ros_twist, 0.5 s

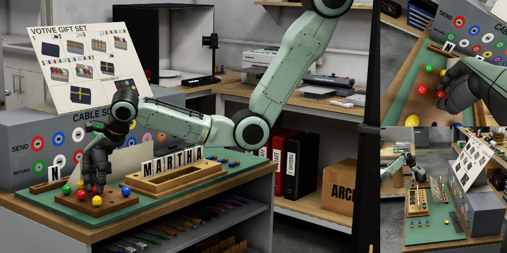R 596 333 64, -8 17 -98, 90 -41 -15, 19, tips 19 35 149, 31 72 151, 9 74 151, -13 49 80. Base. Camera -462 1568 627, 51 -83 -24, -85 -52 1

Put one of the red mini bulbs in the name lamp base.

twist: {linear: {x: 0.001, y: 0.000, z: 0.012}, angular: {x: 0.00, y: 0.00, z: 0.00}}
gripper: {position: 0.001}
thumb: {thumb_x: 0.002, thumb_y: 0.024, thumb_z: -0.006}
index: {index_x: -0.002, index_y: 0.000, index_z: -0.004}
middle: {middle_x: -0.002, middle_y: -0.013, middle_z: -0.004}
ring: {ring_x: 0.000, ring_y: 0.001, ring_z: -0.009}
cmd_vel: {linear: {x: 0.000, y: 0.000}, angular: {z: 0.000}}
